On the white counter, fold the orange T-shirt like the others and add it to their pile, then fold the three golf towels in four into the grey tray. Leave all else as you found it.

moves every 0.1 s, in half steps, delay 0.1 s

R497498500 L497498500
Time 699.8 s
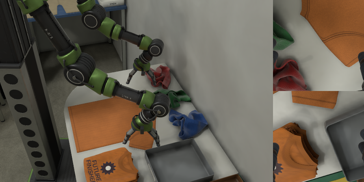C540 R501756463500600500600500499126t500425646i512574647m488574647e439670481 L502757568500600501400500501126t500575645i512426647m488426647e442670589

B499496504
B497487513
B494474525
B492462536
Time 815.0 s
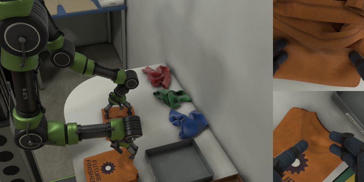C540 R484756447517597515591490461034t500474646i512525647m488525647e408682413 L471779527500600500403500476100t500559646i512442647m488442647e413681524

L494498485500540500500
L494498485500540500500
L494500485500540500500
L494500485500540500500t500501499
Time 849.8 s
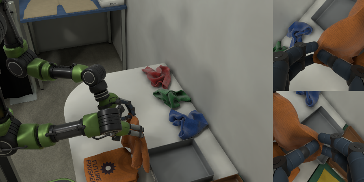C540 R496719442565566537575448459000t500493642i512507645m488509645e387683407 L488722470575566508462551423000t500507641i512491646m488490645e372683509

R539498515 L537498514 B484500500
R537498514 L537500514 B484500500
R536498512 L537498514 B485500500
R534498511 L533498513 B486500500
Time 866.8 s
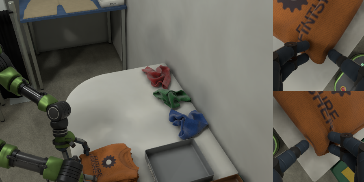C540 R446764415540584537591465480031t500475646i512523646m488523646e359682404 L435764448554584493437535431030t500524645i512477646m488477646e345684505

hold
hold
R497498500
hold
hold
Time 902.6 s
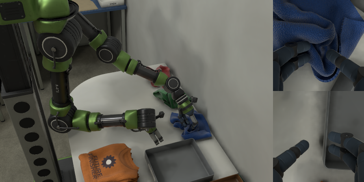C540 R517761473536593511545493411030t500476646i512523646m488523646e419717462 L562777506526596487557474422022t500519644i512480645m488481645e462692548

Lt500502501i500500501m500499501
Lt500496499i500503500m500503499
Lt500502502i500499502m500500501
Lt500497500i500502500m500503500
Lt500487495i500510497m500510497
Lt500499500i500501500m500501500
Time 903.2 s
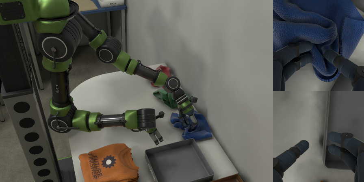C540 R517761473536593511545493411030t500476646i512523646m488523646e419717462 L562777506526596487557474422018t500518645i512482646m488483646e462692548

Lt500494498i500505499m500505499
Lt500505503i500496502m500496502
Lt500496499i500503500m500503500
Lt500489495i500508497m500509497
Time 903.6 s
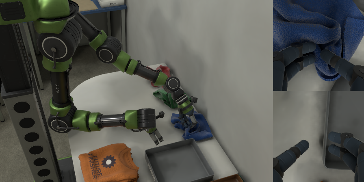C540 R517761473536593511545493411030t500476646i512523646m488523646e419717462 L562777506526596487557474422009t500513643i512487645m488488645e462692548

Lt500479489i500516494m500516493
Lt500481489i500516493m500516492
Lt500485491i500514494m500514493
Lt500487493i500513495m500514494
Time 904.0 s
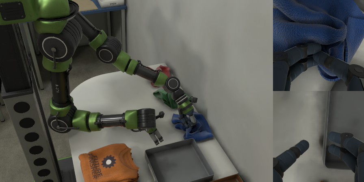C540 R517761473536593511545493411030t500476646i512523646m488523646e419717462 L562777506526596487557474422000t500499637i512496642m488497642e462692548

Li500512495m500513495
Lt500511507i500494504m500494504
Lt500501502i500502500m500502500
Lt500511506i500493504m500493503
Lt500505505i500499503m500500503
Lt500504504
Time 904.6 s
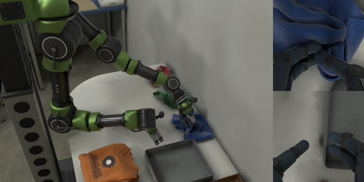C540 R517761473536593511545493411030t500476646i512523646m488523646e419717462 L562777506526596487557474422000t500503641i512495644m488495644e462692548

Lt500499502i500503501m500503501
Lt500496500i500504500m500505500
Lt500496500i500505500m500505500
Lt500495500
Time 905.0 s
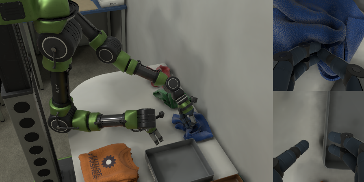C540 R517761473536593511545493411030t500476646i512523646m488523646e419717462 L562777506526596487557474422000t500506646i512496647m488496647e462692548

Lt500488494i500509496m500510495
Lt500476486i500519490m500519489
Lt500468477i500526484m500526483
Lt500471479m500525485
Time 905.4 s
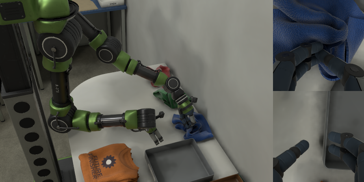C540 R517761473536593511545493411030t500476646i512523646m488523646e419717462 L562777506526596487557474422000t500503645i512498646m488499647e462692548

Lt500474481
Lt500480485i500517489m500518489
Lt500483488i500514491
Lm500514491
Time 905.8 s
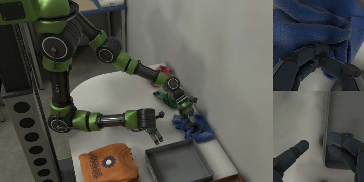C540 R517761473536593511545493411030t500476646i512523646m488523646e419717462 L562777506526596487557474422000t500493639i512507642m488508642e462692548

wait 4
L496496502
hold
hold
hold
L496496502
L497494500
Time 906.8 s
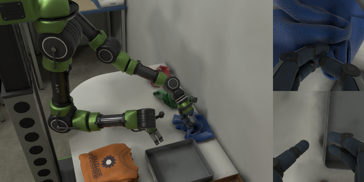C540 R517761473536593511545493411030t500476646i512523646m488523646e419717462 L562777506526596487557474422000t500493639i512507642m488508642e462692548

L497492500
L499488502
L498484503
L496480502
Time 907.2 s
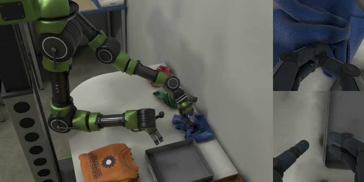C540 R517761473536593511545493411030t500476646i512523646m488523646e419717462 L562777506526596487557474422000t500493639i512507642m488508642e461693549

L496476502t500490493i500507495m500507495
L494474501t500503501i500496501m500496501
L493474502t500517505i500484504m500483504
L494472501t500514506i500488504m500487504
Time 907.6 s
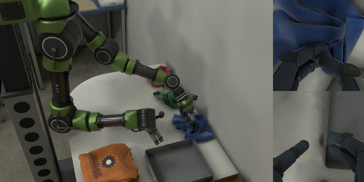C540 R517761473536593511545493411030t500476646i512523646m488523646e419717462 L562773506526596487557474422000t500494640i512505642m488506642e459695549

L493470502t500517506i500485505m500484505
L490470503t500515506i500486505m500486505
L490472503t500518506i500484506m500483506
L490474503t500516506i500485506m500485506
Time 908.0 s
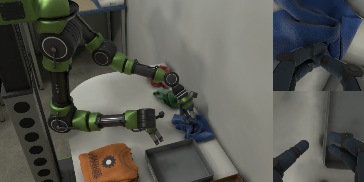C540 R517761473536593511545493411030t500476646i512523646m488523646e419717462 L561769506526596487557474422000t500496639i512504641m488504641e456697550

L489480501t500519506i500482506m500482506
L489482501t500518506i500483506m500483506
L489486501505508496500t500520506i500481507m500480507
L485490503512516494500t500519506i500482507m500481507
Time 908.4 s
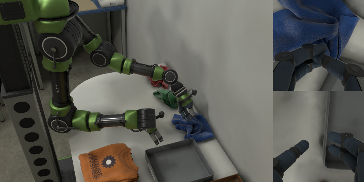C540 R517761473536593511545493411030t500476646i512523646m488523646e419717462 L560765507526596487557474422000t500497638i512504640m488504640e453699551

L481494505517524491500t500521506i500479507m500478507
L475496506521530489500t500520507i500480508m500479508
L473496509525532487500t500523507i500477509m500476509
L469496511525534487500t500521507m500477509
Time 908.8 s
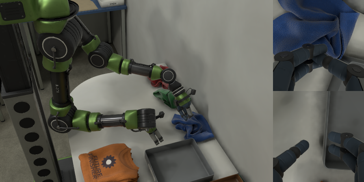C540 R517761473536593511545493411030t500476646i512523646m488523646e419717462 L558764507529595492547478414000t500498637i512505639m488505639e451701551

L465496513525534487500t500524507i500475509m500475509
L462496514525534487500t500522507i500477509m500476509
L458496515525534487500t500525506i500473509m500473509
L458496515525534487500t500522507i500475510m500475510
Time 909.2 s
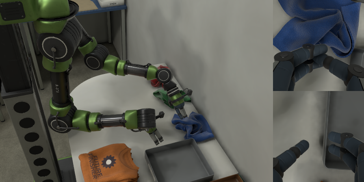C540 R517761473536593511545493411030t500476646i512523646m488523646e419717462 L553764509536593499528488405000t500499637i512505639m488505639e445705552

L458496518525532487500t500526507i500471510m500471510
L458498518525532487500t500513504i500486504m500486504
L458498518525532487500t500506501i500494500m500493500
L459498517524534488500t500503501i500497499
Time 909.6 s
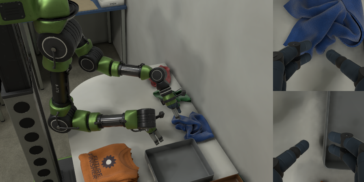C540 R517761473536593511545493411030t500476646i512523646m488523646e419717462 L547763512543590504511500401023t500521643i512481648m488481648e438709553

L462498516524534488500t500501501i500498499m500498499
L463500515525534487500t500501501
L466500514527532488500
L470500512527532488500
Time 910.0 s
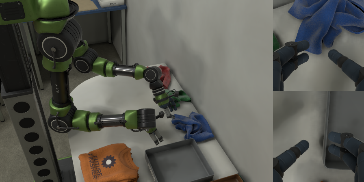C540 R517761473536593511545493411030t500476646i512523646m488523646e419717462 L540763515551585508490515402031t500524645i512477648m488477648e431712555

L476500512529532492500t500499500i500500499
L478502509531532496500i500501499m500500499
L480504510531530499500m500501499
L480506510533530500500
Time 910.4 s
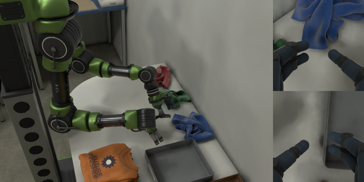C540 R517761473536593511545493411030t500476646i512523646m488523646e419717462 L537763517558581511475530408030t500524645i512477647m488477647e427713556

L481506508533530500500t500499501
L481508508534530498500
L481510508534530498500
L482512507534530498500
